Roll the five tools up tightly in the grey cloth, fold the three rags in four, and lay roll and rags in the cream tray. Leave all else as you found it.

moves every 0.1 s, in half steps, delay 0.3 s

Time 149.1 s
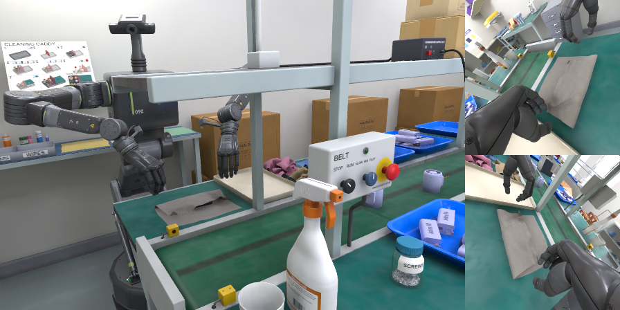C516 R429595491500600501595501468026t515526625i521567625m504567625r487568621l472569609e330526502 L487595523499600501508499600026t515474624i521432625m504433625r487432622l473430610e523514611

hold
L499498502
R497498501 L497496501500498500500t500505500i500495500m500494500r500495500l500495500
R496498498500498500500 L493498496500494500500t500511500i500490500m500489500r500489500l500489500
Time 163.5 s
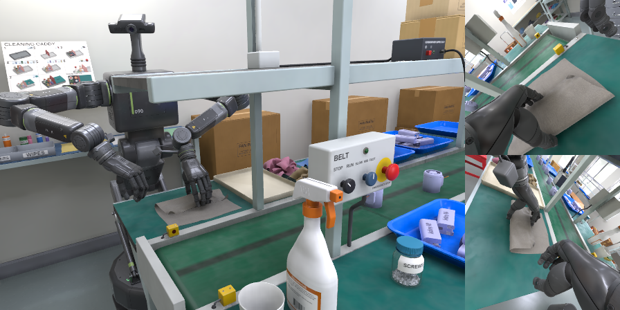C516 R417597481500600501600500494026t515526625i521567625m504567625r487568621l472569609e322527505 L460613509502600498452502587083t515499625i521402626m504401625r487403621l473404606e502532579

L501494503
Li500502500
L502494501
hold
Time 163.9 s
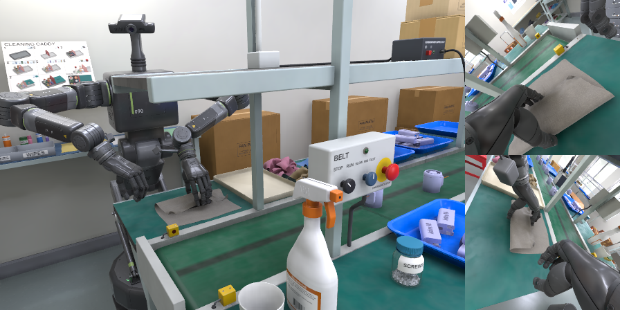C516 R417597481500600501600500494026t515526625i521567625m504567625r487568621l472569609e322527505 L460612509502600498452502587081t515498625i521402626m504401625r487404621l473404606e502532580

L502494501
Lt500496500i500499500
hold
hold
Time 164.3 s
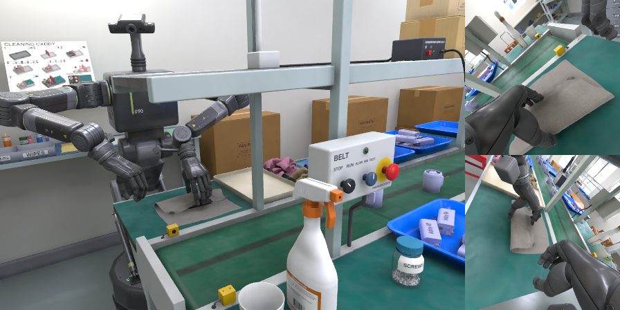C516 R417597481500600501600500494026t515526625i521567625m504567625r487568621l472569609e322527505 L460612509502600498452502587079t515497625i521403627m504402626r487404621l473404606e502532580

Lr500501500l500500501
Li500501500m500501500
Lt500498500l500501501
Li500502500r500501500
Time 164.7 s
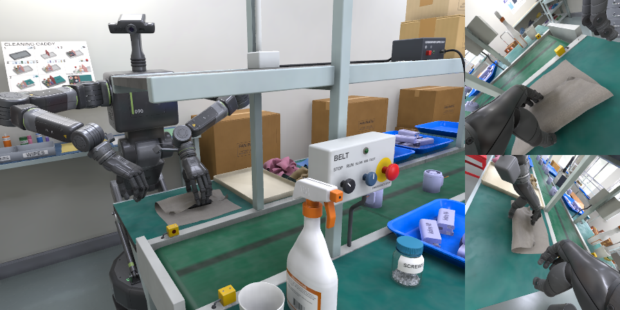C516 R417597481500600501600500494026t515526625i521567625m504567625r487568621l472569609e322527505 L460611509502600498452502587078t515495625i521401626m504402626r487404621l473403606e503531580

Lt500497500m500502500
Li500502500r500502500l500501501
Li500502500
Lt500497500i500503500m500502500l500501501
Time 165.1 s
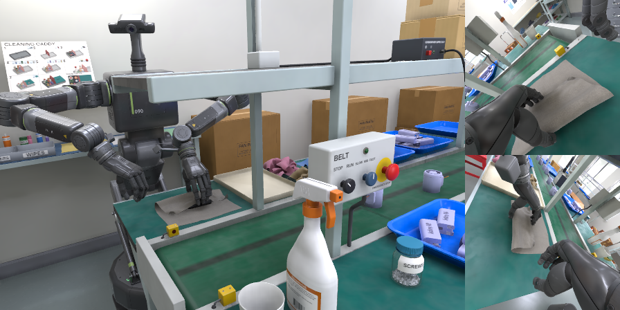C516 R417597481500600501600500494026t515526625i521567625m504567625r487568621l472569609e322527505 L460611509502600498452502587077t515494625i521402626m504403625r488405621l473404607e503531580

Lm500503500r500501500
Lt500497500r500501500
Li500503500r500502500l500501500
Lt500497499m500503500
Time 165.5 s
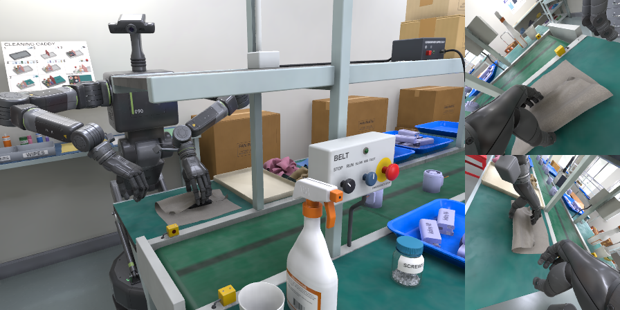C516 R417597481500600501600500494026t515526625i521567625m504567625r487568621l472569609e322527505 L460611509502600498452503587074t515493625i521403626m504404625r488407621l473406608e503531580

L500498504t500496499i500503500r500502500
Lt500496500i500504501m500503501r500502500l499499500
L501496503t500495500i500505500m500505500r500504500l499500500
Li500505500m500505500
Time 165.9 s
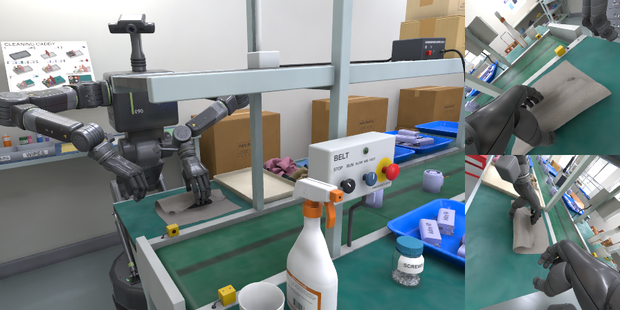C516 R417597481500600501600500494026t515526625i521567625m504567625r487568621l472569609e322527505 L460611509502600498452503587070t515491624i521405626m504406625r488409621l474411609e503531580

L501496503l500501500
Lt500496500i500504500m500504500r500503500l500502500
L499496502t500496500i500504500m500504500r500504500l500503500
L499496502t500496500i500504500m500504500l500503500
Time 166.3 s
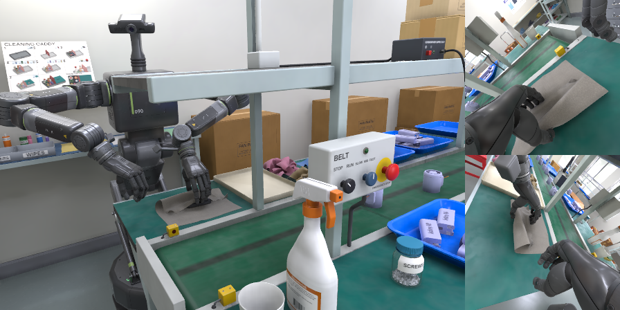C516 R417597481500600501600500494026t515526625i521567625m504567625r487568621l472569609e322527505 L460611509502600498452502587062t515486624i521410626m504410625r488412621l473411609e503531580

L499494502t500496499i500504500m500504500r500503500l500503500
L501494503t500496499m500504500r500503500l500503500
Lt500496499i500503500m500504500r500504500l500503500
Lt500497500i500503500m500504500l500503500
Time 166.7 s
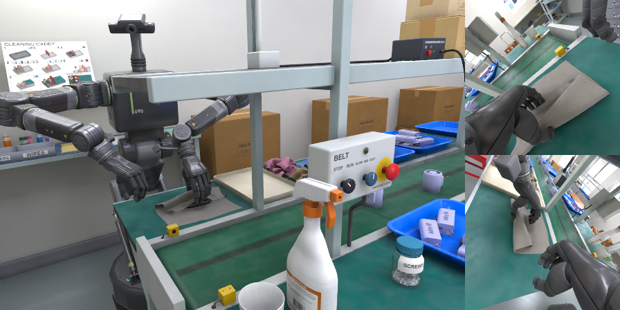C516 R417597481500600501600500494026t515526625i521567625m504567625r487568621l472569609e322527505 L460610509501600498452502587053t515482624i521414626m504413625r488416621l473415609e503531580

Lt500496500i500504500m500504500r500503500l500503500
Li500504500m500504500r500503500l500503500
Lt500499500r500503500l500503500
Lm500503500r500504500l500503500
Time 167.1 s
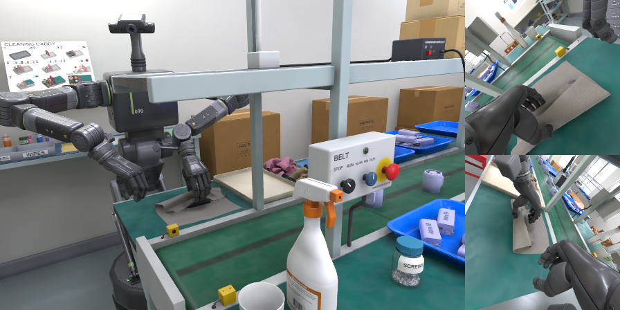C516 R417597481500600501600500494026t515526625i521567625m504567625r487568621l472569609e322527505 L460610509501600498452502587045t515478624i521418626m504418625r488420621l473419609e503531580

Ll500503500
Lt500501500
Lr500501500
Lr500501500
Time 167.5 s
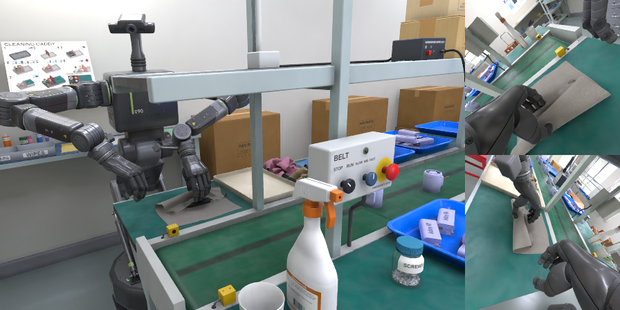C516 R417597481500600501600500494026t515526625i521567625m504567625r487568621l472569609e322527505 L460610509501600498452502587041t515477624i521420626m504421625r488425621l473423609e503531580

Lt500501500
R499498497
R491498487498502499500
R483500471499504497500
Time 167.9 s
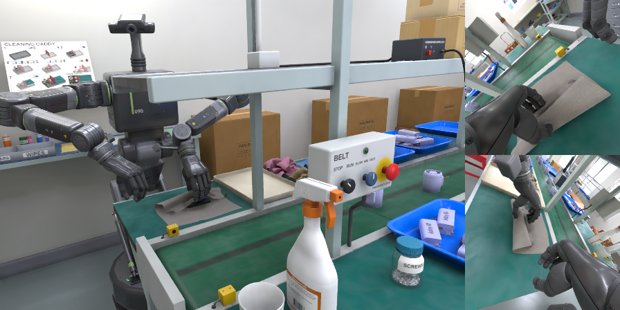C516 R417597481500600501600500494026t515526625i521567625m504567625r487568621l472569609e322527505 L460610509501600498452502587042t515478624i521420626m504422625r488426621l473424609e503531580

R472502454499504493500
R465504442500504491500
R461502435498506490500
R461502435497506492500
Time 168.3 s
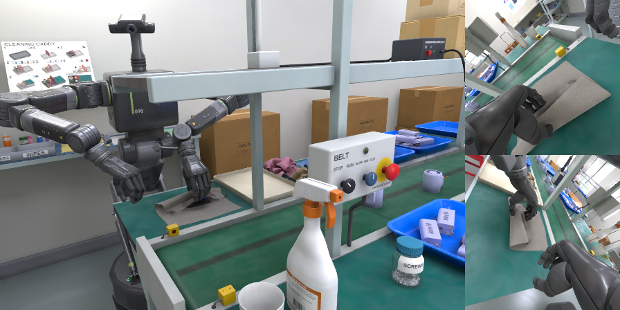C516 R414597475503600500600497492026t515526625i521567625m504567625r487568621l472569609e320529505 L460610509501600498452502587042t515479624i521420626m504422625r488426621l473424609e503531580

R461502435497506492500
R463506436497506492500
R466510440498506490500e505518498
R472520445499504493500
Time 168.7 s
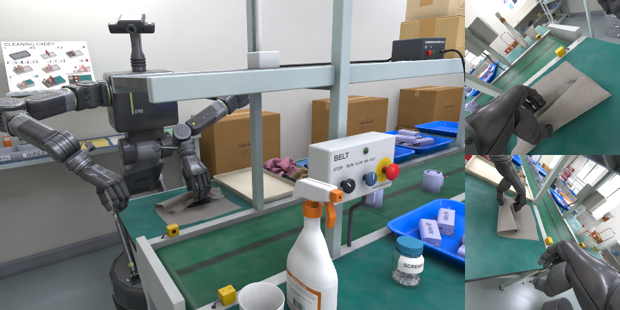C516 R406598462509600499599491488026t515526625i521567625m504567625r487568621l472569609e318533507 L460610509501600498452502587042t515479624i521420626m504422625r488426621l473424609e503531580

R482534452499504493500
R490548461498504495500
R498562468498504495500
R501566471496504494500
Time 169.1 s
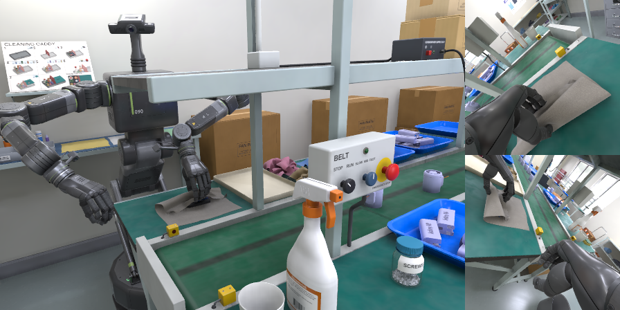C516 R401603450515599499598485485026t515526625i521567625m504567625r487568621l472569609e320538507 L460610509501600498452502587042t515479624i521420626m504422625r488426621l473424609e503531580

R503568472
R500562473498502495500
R502550479498502495500
R500536487
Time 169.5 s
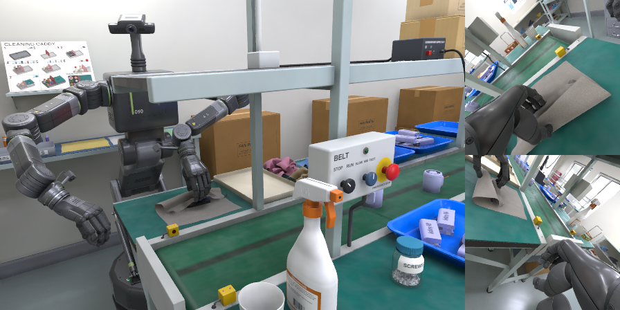C516 R401616443518598497597481483026t515526625i521567625m504567625r487568621l472569609e328548506 L460610509501600498452502587042t515479624i521420626m504422625r488426621l473424609e503531580

R503516495
hold
hold
hold
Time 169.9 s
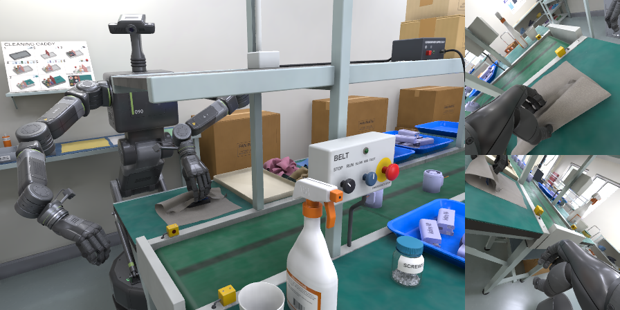C516 R401625440521598497596479482026t515526625i521567625m504567625r487568621l472569609e335554507 L460610509501600498452502587042t515479624i521420626m504422625r488426621l473424609e503531580

hold
hold
R499494502
R500494500
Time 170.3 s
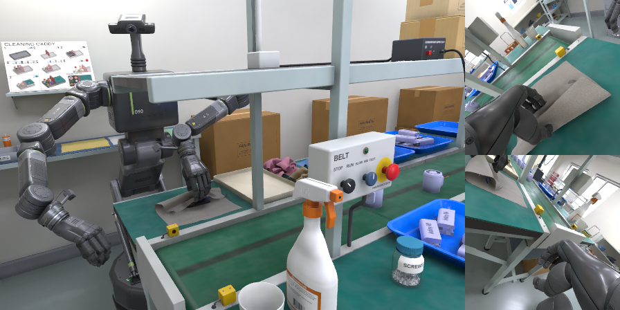C516 R401625440521598496596479482026t515526625i521567625m504567625r487568621l472569609e335554507 L460610509501600498452502587042t515479624i521420626m504422625r488426621l473424609e503531580

hold
hold
hold
Lt500498500i500501500m500501500
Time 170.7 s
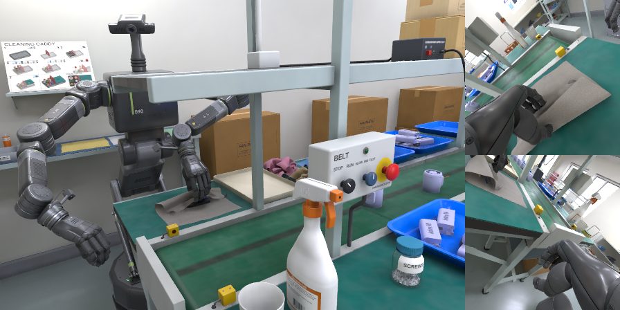C516 R401624439521598496596479482026t515526625i521567625m504567625r487568621l472569609e336554507 L460610509501600498452502587042t515479624i521420626m504422625r488426621l473424609e503531580

Lt500496500i500502500
L501500503
Lt500496500i500503500m500502500r500501500l500501500
L501502503
Li500503500m500502500r500502500l500502500
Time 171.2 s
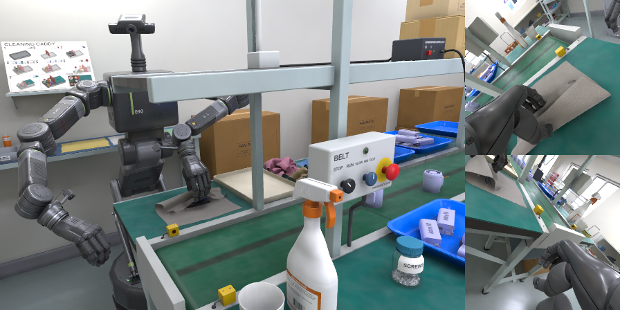C516 R401624439521598496596479482026t515526625i521567625m504567625r487568621l472569609e336554507 L460610509501600498452502587040t515477624i521420626m504423625r488426621l473424609e503531580

Lt500497499i500503499m500502500r500502500l500502500
L501504503502500501500t500498500l500502500
Lt500499500r500501500
Lt500501500r500501500l500501500
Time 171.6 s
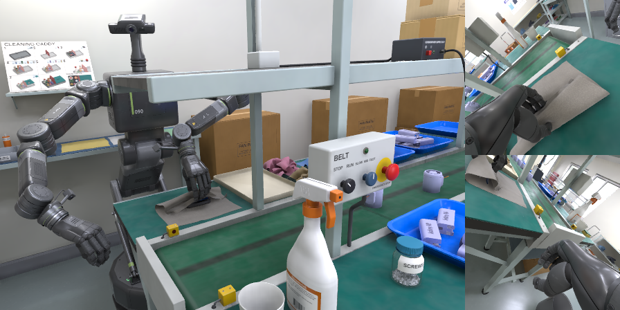C516 R401624439521598496596479482026t515526625i521567625m504567625r487568621l472569609e336554507 L460610509502600498452503587036t515474624i521422626m504425625r488427621l473425609e503531580

Lt500501500l500501500
hold
Lt500501500
Li500499500
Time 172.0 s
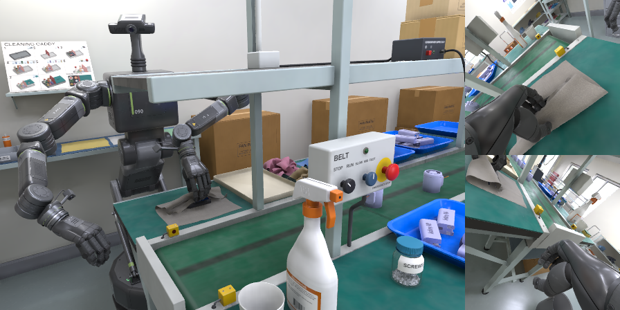C516 R401624439521598496596479482026t515526625i521567625m504567625r487568621l472569609e336554507 L460610509501600499452502587034t515474624i521424625m504426625r488429621l473427609e503531580

hold
hold
hold
L501496503t500502501i500499501m500499501r500499500l500499500
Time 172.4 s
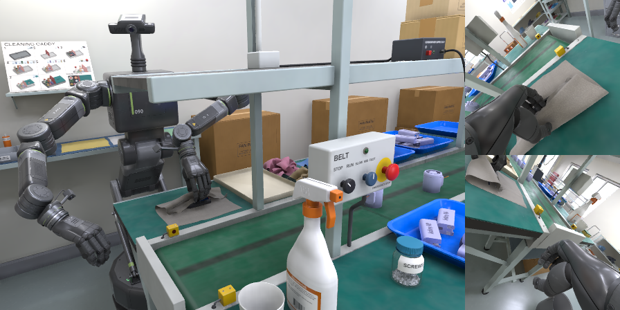C516 R401624439521598496596479482026t515526625i521567625m504567625r487568621l472569609e336554507 L460611509501600499452502587035t515475624i521424625m504426625r488429621l473427609e503531580

Lt500509501i500494501m500494501r499492501l500494501
L502494501t500518501i500488501m500486501r500485501l500486500
L499494502t500520500i500487500m500484500r500481500l500481498
L499494502i500489499m500489499r500486499
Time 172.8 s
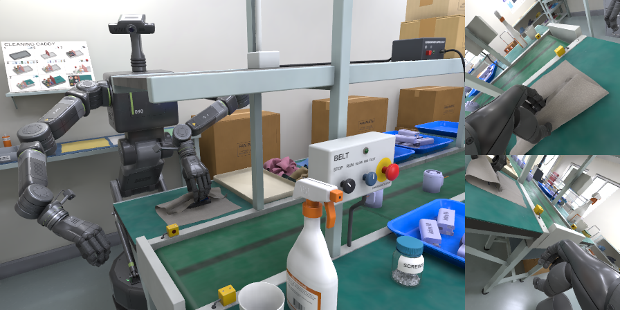C516 R401624439521598496596479482026t515526625i521567625m504567625r487568621l472569609e336554507 L460610509501600499452502587038t515476624i521423625m504425626r488429621l472427609e503531580

L499494502
L501490503i500498500
L501486503t500501500i500501500
L501482503
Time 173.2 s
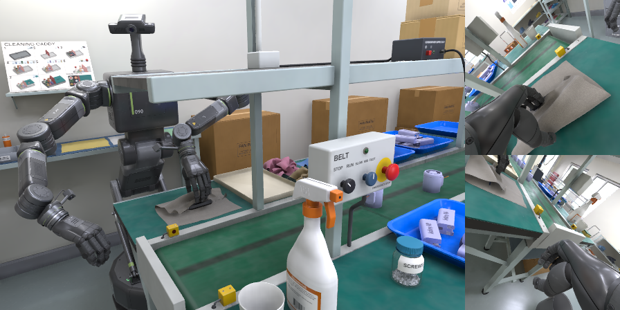C516 R401624439521598496596479482026t515526625i521567625m504567625r487568621l472569609e336554507 L460610509501600499451502587073t515496625i521408625m504409626r488409622l472407608e503531580

L499480502i500501500e499484497
L501480503
L501480503
L501480503
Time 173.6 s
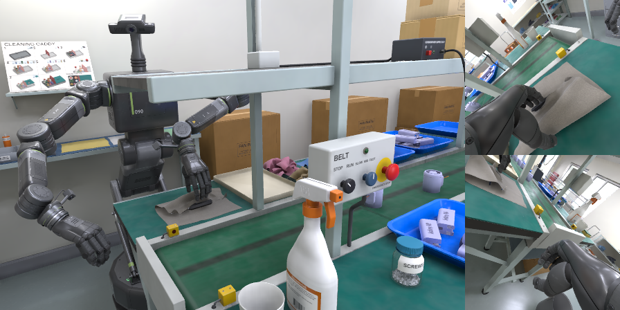C516 R401624439521598496596479482026t515526625i521567625m504567625r487568621l472569609e336554507 L460607509501600499451502587074t515498624i521409625m504408625r487408621l472407608e503529580

L499480502
L501480503
L501480503
hold
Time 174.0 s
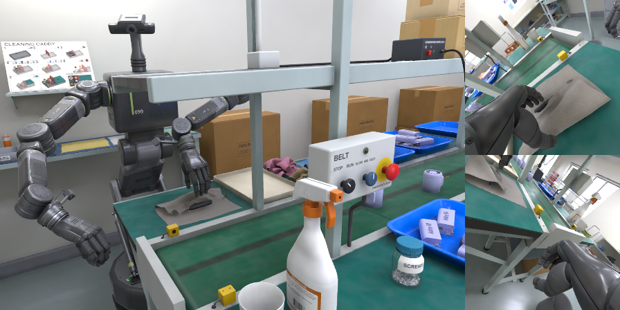C516 R401624439521598496596479482026t515526625i521567625m504567625r487568621l472569609e335554506 L460604509501600499452502587075t515498624i521408625m504408625r487408621l472407608e504526580

hold
hold
L502498501
hold
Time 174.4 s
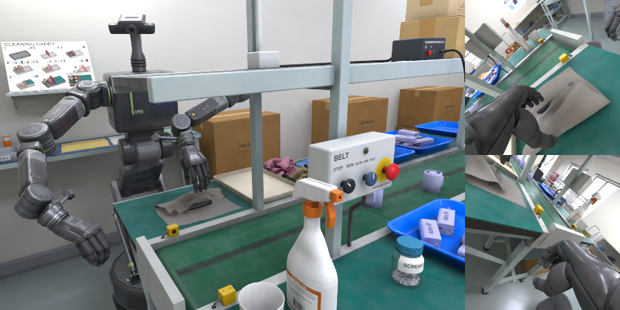C516 R401624439521598496596479482026t515526625i521567625m504567625r487568621l472569609e335554506 L460601509501600499452502587075t515498624i521408625m504408625r487408621l472407608e504525581

L501498503t500506500i500494500m500494500r500495500l500495498
L501500503t500511499i500492500m500489500r500491500l500491496
L503504504500498500500t500513498i500488499m500486500r500489500l500490495
L504504502
L502504501i500495499r500494500
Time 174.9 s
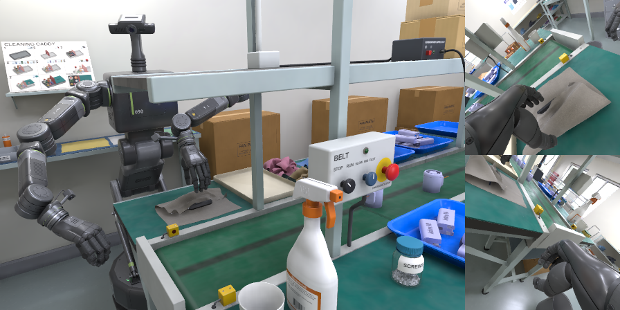C516 R401624439521598496596479482026t515526625i521567625m504567625r487568621l472569609e335554506 L460601509501600499452502587081t515501625i521405625m504405625r487405622l472404606e504525581

L502502501m500499500
L504504502500498500500
L504504502
L504504502
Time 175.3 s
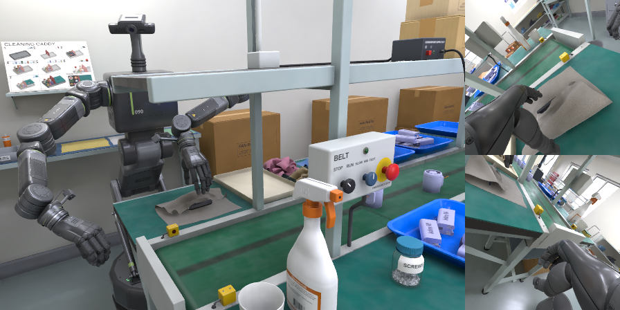C516 R401624439521598496596479482026t515526625i521567625m504567625r487568621l472569609e335554506 L460602509501600499451502587096t515512623i521394624m504394625r487394622l472396602e504526580

L502502501
L504502502498498499500
L503504504
L501506503500498500500
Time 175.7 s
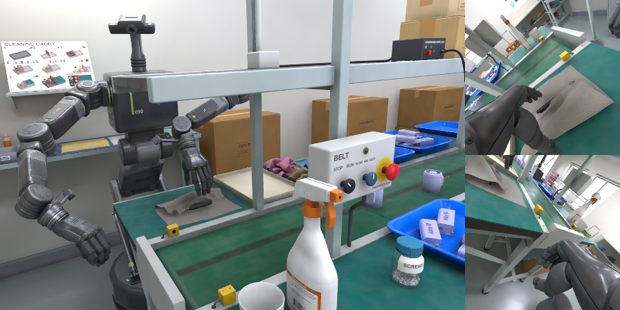C516 R401624439521598496596479482026t515526625i521567625m504567625r487568621l472569609e335554506 L461603509501600499450501587096t515512623i521394624m504394625r487393622l472396602e504527580

L502506501
L502510501
L501518503e494508495
L500524504e494512495
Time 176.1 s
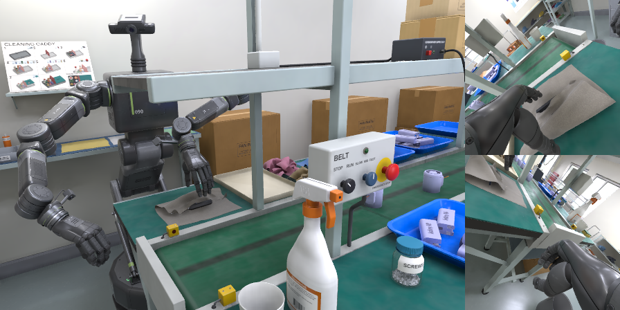C516 R401624439521598496596479482026t515526625i521567625m504567625r487568621l472569609e335554506 L461605509502600499449502586096t515512623i521394624m504394625r487393622l472396602e504528580

L501526503e495514497
L501526503
L501526503
L501520503
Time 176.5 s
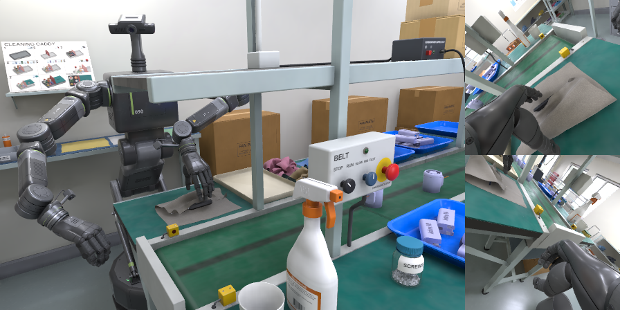C516 R401624439521598496596479482026t515526625i521567625m504567625r487568621l472569609e335554506 L461609509502600499449502586096t515512623i521394624m504394625r487393622l472396602e503530580

hold
L499500502
hold
hold
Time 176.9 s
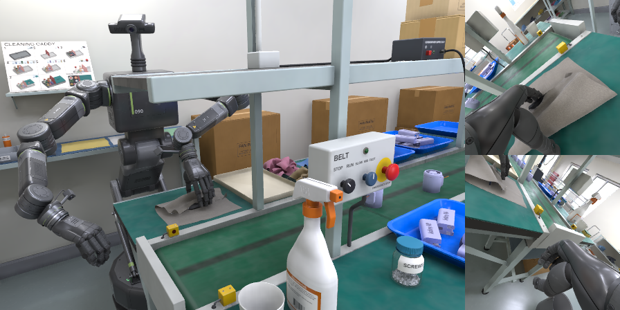C516 R401624439521598496596479482026t515526625i521567625m504567625r487568621l472569609e336554507 L461614509501600499449502586096t515512623i521394624m504394625r487393622l472396602e502533579

hold
hold
L501498503t500493502i500507501m500505500r500505500l500503502
L500498504
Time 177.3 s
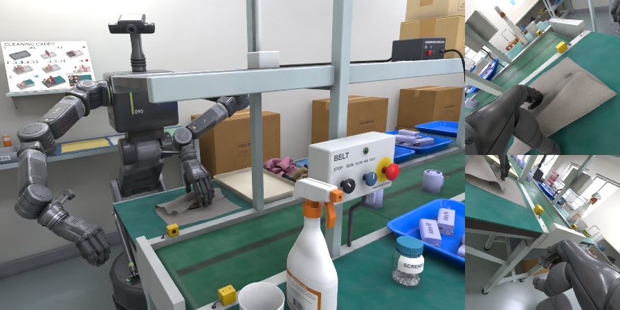C516 R401624439521598496596479482026t515526625i521567625m504567625r487568621l472569609e336554507 L461614509501600499449502586096t515512623i521394624m504394625r487393622l472396602e502533579

Lm500505500r500505500l500503502
L499498506t500495501m500501500r500504500l500503502
Lt500499500m500503500
L499498506
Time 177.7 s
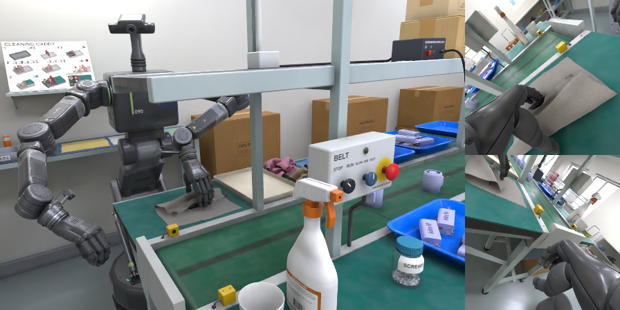C516 R401624439521598496596479482026t515526625i521567625m504567625r487568621l472569609e336554507 L461614509501600499449502586092t515507624i521401625m504398625r487398622l472398604e502533579

Lm500502500
L497498505
L497498505
L497498505
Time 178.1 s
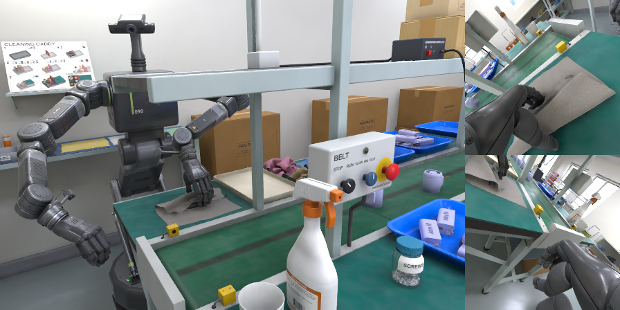C516 R401624439521598496596479482026t515526625i521567625m504567625r487568621l472569609e336554507 L461614510501600499449502586089t515505624i521401625m504401625r487401622l472401605e502533580

hold
L500498504
L499498506
hold
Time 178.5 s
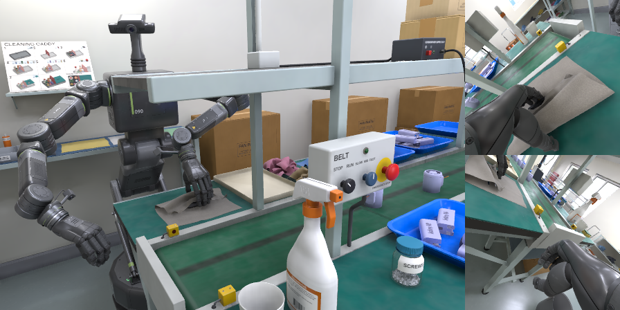C516 R401624439521598496596479482026t515526625i521567625m504567625r487568621l472569609e336554507 L460614510501600499449502586089t515505624i521401625m504401625r487401622l472401605e502533580

hold
hold
hold
L500498504t500495500i500506500m500505500r500505500l500502501
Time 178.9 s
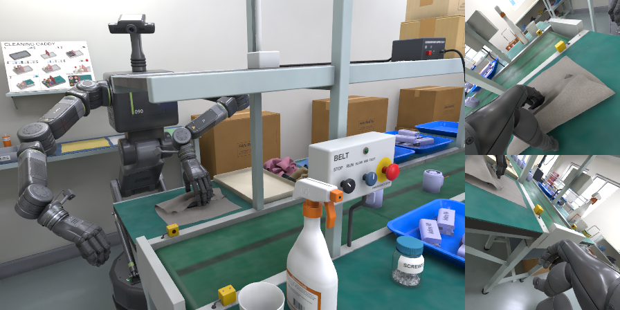C516 R401624439521598496596479482026t515526625i521567625m504567625r487568621l472569609e336554507 L460614511501600499449502586089t515505624i521401625m504401625r487401622l472401605e502533580

L499498506l500506503
Lt500495500i500506500m500505500r500505500l500502501
L497496505t500498500i500501500m500501500r500504500l500503501
L497496505t500495500i500503500m500502500l500502501
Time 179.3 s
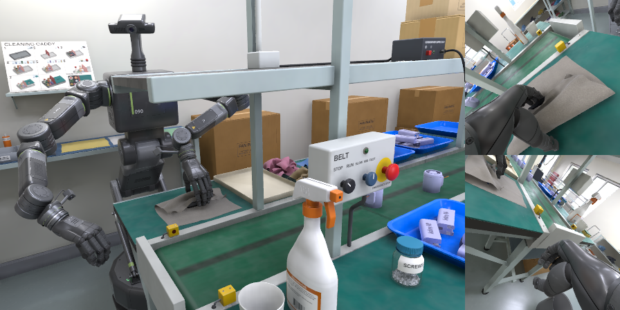C516 R401624439521598496596479482026t515526625i521567625m504567625r487568621l472569609e336554507 L460614511501600499449502586083t515502625i521404625m504403625r487404622l472402606e503533580

L497498505t500491501i500506501m500503500
L499498506t500490501i500507501m500504500
L499498506t500502500i501500500m500502500
L499498506i500498499
